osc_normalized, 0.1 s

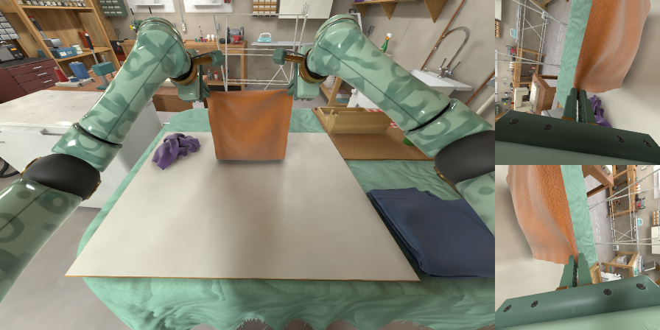R 719 -133 1126, 77 14 -62, 62 1 78, 5. L 718 129 1120, 76 -14 -63, -64 0 -77, 5. Base. Head 0 42. Camera 183 0 1300, 74 0 -67, 0 -100 0

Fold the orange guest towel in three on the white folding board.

[-0.053, 0.000, -0.053, 0.000, 0.027, -0.001, 1.00, -0.050, 0.000, -0.050, 0.000, 0.028, 0.001, 0.87, 0.000, 0.000, 0.000, 0.000, 0.000]
